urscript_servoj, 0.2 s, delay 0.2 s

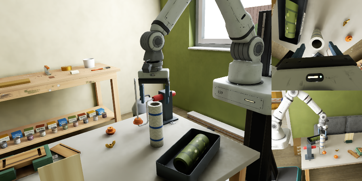R joints 0 30 107 0 42 -49, 571 -5 196, 0 0 -100, 75 -66 0, 84. Torso joints 570. Base. Camera 951 632 467, -41 -86 -29, -89 45 -8
servoj([0.0074, 0.5272, 1.8749, -0.0052, 0.7377, -0.8520])
rq_move(60)
set_torso([0.570])
set_base([0.000, 0.000, 0.0000])

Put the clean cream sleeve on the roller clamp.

servoj([0.0062, 0.5987, 1.8892, -0.0062, 0.6530, -0.8495])
